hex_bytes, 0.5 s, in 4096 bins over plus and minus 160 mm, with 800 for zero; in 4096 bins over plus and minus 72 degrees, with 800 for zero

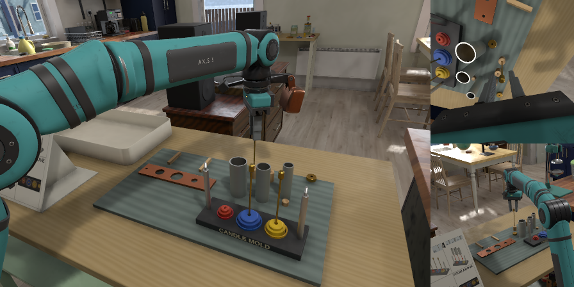R 94 332 665, -1 100 -2, -11 2 99, 28. Camera 489, -2 48 88, 100 5 0

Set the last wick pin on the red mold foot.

8048017E5801803800FFD
